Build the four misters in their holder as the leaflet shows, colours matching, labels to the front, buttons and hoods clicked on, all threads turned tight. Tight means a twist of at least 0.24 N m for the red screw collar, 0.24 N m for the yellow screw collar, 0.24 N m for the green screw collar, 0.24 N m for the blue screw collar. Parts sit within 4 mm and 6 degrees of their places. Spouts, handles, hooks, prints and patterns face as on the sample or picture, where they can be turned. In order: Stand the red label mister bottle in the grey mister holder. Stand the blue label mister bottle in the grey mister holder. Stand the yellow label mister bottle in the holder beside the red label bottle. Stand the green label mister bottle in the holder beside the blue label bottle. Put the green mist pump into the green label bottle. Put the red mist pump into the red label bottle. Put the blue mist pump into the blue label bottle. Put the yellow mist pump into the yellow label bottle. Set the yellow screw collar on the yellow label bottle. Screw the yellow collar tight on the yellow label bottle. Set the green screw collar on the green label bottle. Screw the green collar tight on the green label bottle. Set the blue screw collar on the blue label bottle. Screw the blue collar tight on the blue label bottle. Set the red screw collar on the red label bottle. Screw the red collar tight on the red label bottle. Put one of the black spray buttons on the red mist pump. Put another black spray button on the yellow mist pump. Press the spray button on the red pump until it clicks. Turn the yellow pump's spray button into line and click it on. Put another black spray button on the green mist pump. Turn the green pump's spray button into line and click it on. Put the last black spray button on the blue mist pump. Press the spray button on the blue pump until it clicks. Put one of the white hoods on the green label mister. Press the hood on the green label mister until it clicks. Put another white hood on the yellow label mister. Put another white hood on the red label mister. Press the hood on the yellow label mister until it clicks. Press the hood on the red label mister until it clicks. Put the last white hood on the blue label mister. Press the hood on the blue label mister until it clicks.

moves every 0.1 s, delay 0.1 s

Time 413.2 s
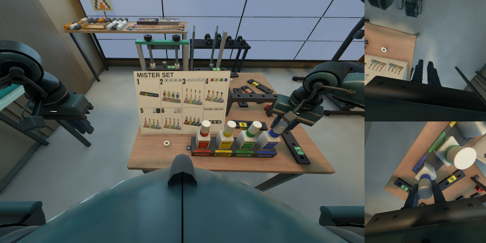C550 R595600319510599504416507554031e635539258 L429586307500600501400500502012e372536258 E500550

R501501501496459498500e499496502 Le501500500
R501500501496458498500
R501500500496460499500
R500501500497475502500
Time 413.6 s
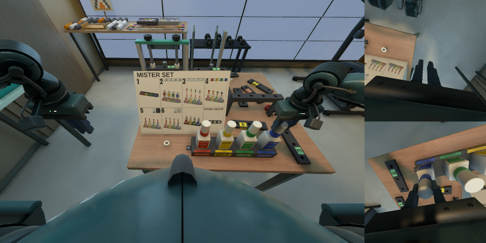C550 R596600320510599504401511496031e635538258 L429585307500600501400500502012e372536258 E500550

R500502500498490506500
R499501500498499507500
R499501500498500507500
hold
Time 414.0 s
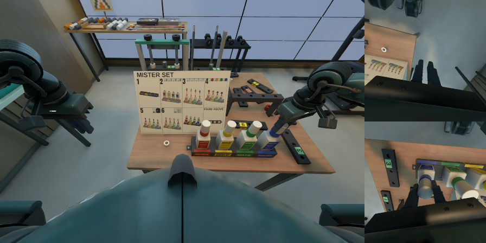C550 R596600320503600502404504473031e635539256 L429585307500600501400500502012e372536258 E500550

hold
hold
R500502499
R500503499
hold
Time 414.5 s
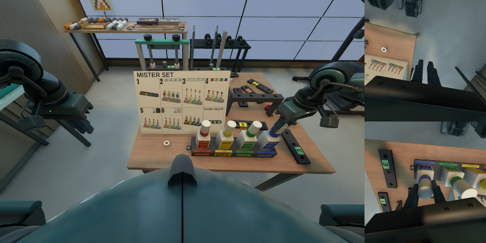C550 R595601320500600501404500473031e635539256 L429585307500600501400500502012e372536258 E500550

hold
R500503500499500500513
hold
hold
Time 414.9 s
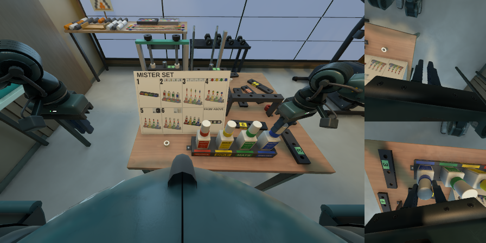C550 R595601320500600500404500473038e635539256 L429585307500600501400500502012e372536258 E500550

hold
R500496500
R500491500
R500485500
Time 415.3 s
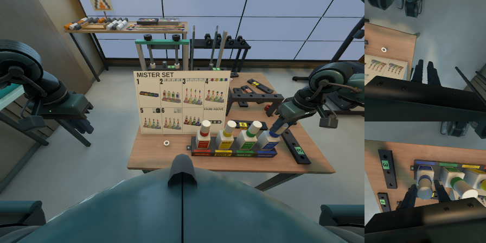C550 R595600320500600500404500473044e635539256 L429585307500600501400500502012e372536258 E500550

R500479499
R500477499
R500482499
R500490500
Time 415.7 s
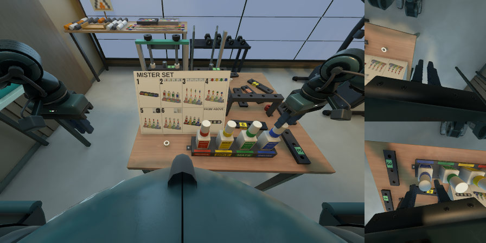C550 R596592319500600500404500473044e635538256 L429585307500600501400500502012e372536258 E500550

R500495500
hold
hold
R500501500500500500468
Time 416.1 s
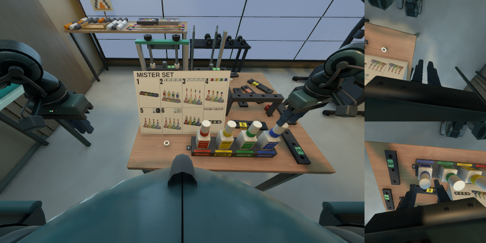C550 R595590319500600500404500473044e635537255 L429585307500600501400500502012e372536258 E500550

hold
hold
hold
hold
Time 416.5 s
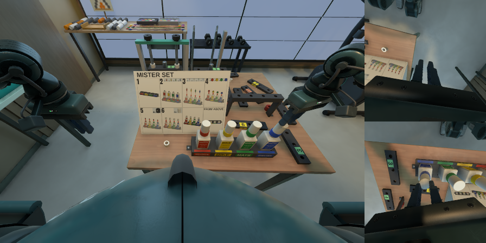C550 R595590319500600500404500473016e635537255 L429585307500600501400500502012e372536258 E500550

hold
R500501500
R500503500
R500506500
R500507500
